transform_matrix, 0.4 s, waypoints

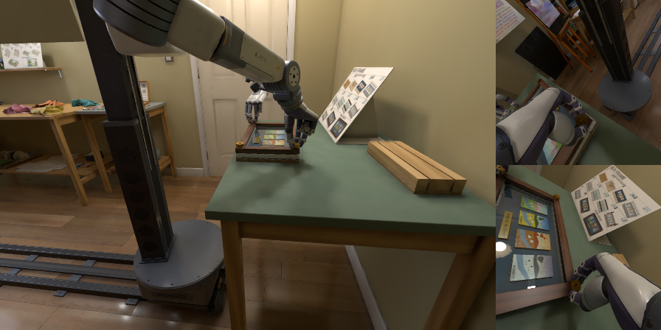R 482 -241 862, -1 1 -100, 75 66 0, 17, tips 15 29 124, 24 61 126, 7 61 126, -10 43 56, -22 42 51. L 383 132 861, 0 0 -100, 64 77 0, 18, tips 15 -30 124, 24 -63 126, 6 -63 125, -10 -43 56, -22 -42 51. Base. Camera 302 -887 1078, 4 92 -40, 100 -6 -3
right matrix: -0.657 0.754 -0.006 0.482 0.754 0.657 0.008 -0.241 0.010 0.001 -1.000 0.862; gripper: 0.017; thumb: 0.015 0.029 0.124; index: 0.024 0.061 0.126; middle: 0.007 0.061 0.126; ring: -0.010 0.043 0.056; little: -0.022 0.042 0.051
left matrix: -0.772 0.636 0.002 0.383 0.636 0.772 0.002 0.132 0.000 0.003 -1.000 0.861; gripper: 0.018; thumb: 0.015 -0.030 0.124; index: 0.024 -0.063 0.126; middle: 0.006 -0.063 0.125; ring: -0.010 -0.043 0.056; little: -0.022 -0.042 0.051
base: 0.000 0.000 0.000

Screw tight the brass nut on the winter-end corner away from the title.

right matrix: -0.018 1.000 -0.003 0.481 1.000 0.018 0.001 -0.241 0.001 -0.003 -1.000 0.861; gripper: 0.002; thumb: 0.017 0.048 0.118; index: 0.022 0.051 0.122; middle: 0.006 0.049 0.120; ring: -0.010 0.044 0.056; little: -0.021 0.042 0.051
left matrix: -0.213 0.977 0.005 0.382 0.977 0.213 0.002 0.133 0.001 0.005 -1.000 0.862; gripper: 0.003; thumb: 0.016 -0.047 0.118; index: 0.022 -0.052 0.122; middle: 0.006 -0.054 0.122; ring: -0.011 -0.043 0.056; little: -0.021 -0.041 0.052
